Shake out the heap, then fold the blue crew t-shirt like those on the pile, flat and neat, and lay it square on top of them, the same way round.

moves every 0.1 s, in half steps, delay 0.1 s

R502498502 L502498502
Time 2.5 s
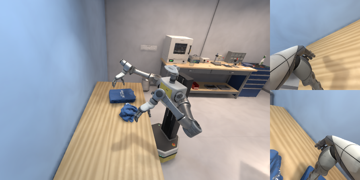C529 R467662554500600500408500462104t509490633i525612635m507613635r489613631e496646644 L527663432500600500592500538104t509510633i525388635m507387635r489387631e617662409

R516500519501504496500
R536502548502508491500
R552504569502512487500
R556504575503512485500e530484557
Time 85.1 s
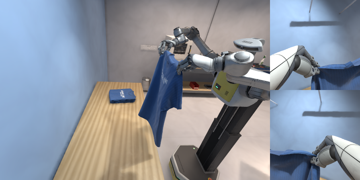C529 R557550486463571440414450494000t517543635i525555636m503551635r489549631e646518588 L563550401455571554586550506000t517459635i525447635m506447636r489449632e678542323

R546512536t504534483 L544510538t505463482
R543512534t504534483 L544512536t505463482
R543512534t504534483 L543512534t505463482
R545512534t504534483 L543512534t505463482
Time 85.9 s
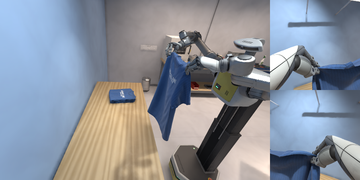C529 R576555502462570440414449494000t517543635i525555636m503551635r489549631e665530606 L582555417455571554586550506000t517459635i525447635m506447636r489449632e682543321

R522526516503502493500t504534483 L522526518497500495500t505463482e509458515
R507538505507502493500t504534483 L507536507494498491500t505463482e503458518
R500542498507502493500t504534483e486490491 L500540500494498491500t505463482e499462516
R499540496507502493500t504534483 L500542498494498491500t505463482e495468515
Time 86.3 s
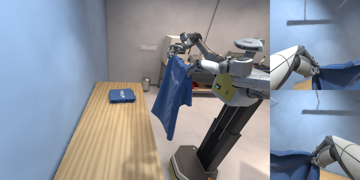C529 R579563504465574443412453494000t517543635i525555636m503551635r489549631e666531607 L584562420457574552588547506000t517459635i525447635m506447636r489449632e683535324

R503538495507502493500t504534483 L502542498494498491500t505463482e493470516
R506540499507504493500t504534484 L504542499494496491500t505463482e489474516
R504540499507504493500t504534484 L504538501494496491500t505463482e485474517
R502540500507502493500t504534483 L504538501494498491500t505463482e485474517
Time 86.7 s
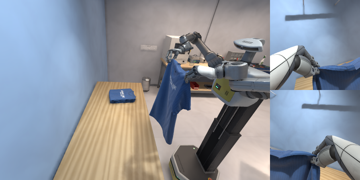C529 R579572504468578447409458494000t517544635i525555636m503551635r489549631e663530605 L584571419461579548591541506000t517459635i525447635m506447636r489449632e681530327

R502540500507502493500t504534483 L502540502492498491500t505463482e481476518
R502534500507502495500t504534483 L500536500495498493500t505463482e481482516
R504518499t504534484 L502518500497498496500t505463482e487490509
Rt504534484 L504504499t505463483e493494505
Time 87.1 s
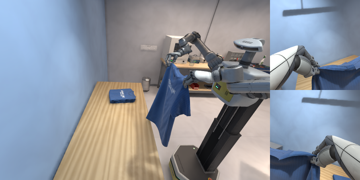C529 R578579504470582451408462493000t517544635i525555636m503551635r489549631e660529604 L584579419464582545593537506000t517459635i525447635m506447636r489449632e679527330

Rt504534483 Lt505463483
Rt504534483 Lt505463482
Rt504534483i494478490 Lt505463482
R500498500t504534483 Lt505463482
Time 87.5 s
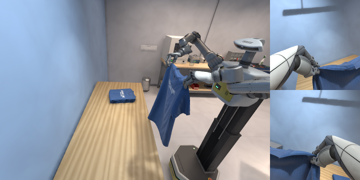C529 R579579504470582451408462493000t517544635i526555636m503551635r489549631e661529604 L585578419464582544593537506000t517459635i525447635m506447636r489449632e679526330

R500498498t504534483 Lt505463482
Rt504534484 Lt505463482
Rt504534484i493480491 Lt505463482
Rt504534484 Lt505463482
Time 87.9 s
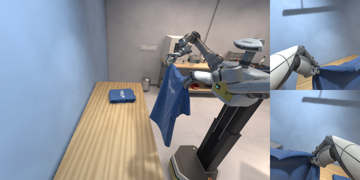C529 R578579503470582451408462493000t517544635i527554636m503551635r489549631e660529603 L584579419464582544593537506000t517459635i525447635m506447636r489449632e679526330

Rt504534484 Lt505463482
Rt504534483 Lt505463482
R502500502t504534483 Lt505463482
R502506500t504534483e495506497 L502506500t505463482e496506501
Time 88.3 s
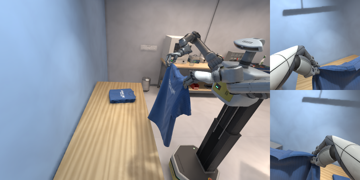C529 R579579503470582451408462493000t517544635i526554636m503551635r489549631e660529603 L584579419464582544593537506000t517459635i525447635m506447636r489449632e679526330

R502514500t504534483e495514497 L502516500t505463482e496516501
R502524500t504533483e497526496 L504524499t505463482e496526503
R504532501t504533483e498534498 L504532501t505463482e498534502
R504540501t504533483e496542499 L504540501t505463482e496542501
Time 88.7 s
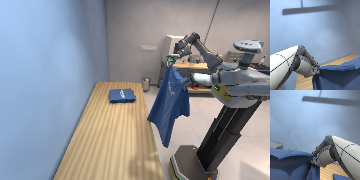C529 R578584503470582451408462493000t517544635i526554636m503551635r489549631e660534603 L584584419464582544593537506000t517459635i525447635m506447636r489449632e679532330

R504546501t504534484e493544497 L502548502t505463482e492546500
R502552500t504534484e491544498 L502552500t505463482e492546500
R502548500t504534484e493542497 L502546500t505463482e494544501
R502540500t504534484e495542497 L504540499t505463482e498542500
